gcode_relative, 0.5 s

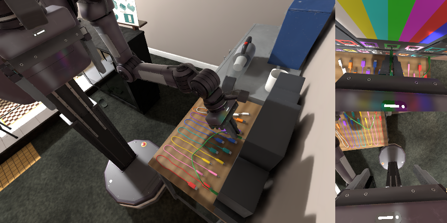R 308 -5 495, 0 0 -100, 0 -100 0, 110. L 573 249 187, 56 1 -83, 2 -100 0, 7. Base. Camera 627 -61 676, -49 41 -77, 77 61 -16

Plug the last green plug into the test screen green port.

T1 G91 G1 X-0.4 Y-0.2 Z0.1
T2 G91 G1 X14.1 Y0.4 Z0.5 A0.0 B0.2 C0.0 S0.0
